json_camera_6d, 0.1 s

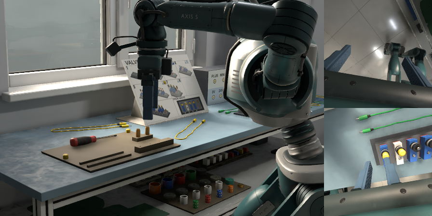R 374 -122 2141, -3 97 23, 69 -15 71, 27. L -25 1 1043, -1 98 21, 8 -20 98, 110. Base. Camera 475, 1 -98 -21
{"right": {"position": [0.374, -0.122, 2.141], "rotation": [-0.722, -0.174, 0.669, 0.691, -0.146, 0.708], "gripper": 0.027}, "left": {"position": [-0.025, 0.001, 1.043], "rotation": [-0.997, -0.030, 0.072, 0.077, -0.203, 0.976], "gripper": 0.110}, "base": [0.000, 0.000, 0.000]}

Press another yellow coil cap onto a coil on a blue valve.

{"right": {"position": [0.330, -0.115, 2.095], "rotation": [-0.722, -0.172, 0.670, 0.691, -0.139, 0.709], "gripper": 0.027}, "left": {"position": [-0.025, 0.001, 1.043], "rotation": [-0.997, -0.030, 0.072, 0.077, -0.204, 0.976], "gripper": 0.110}, "base": [0.000, 0.000, 0.000]}
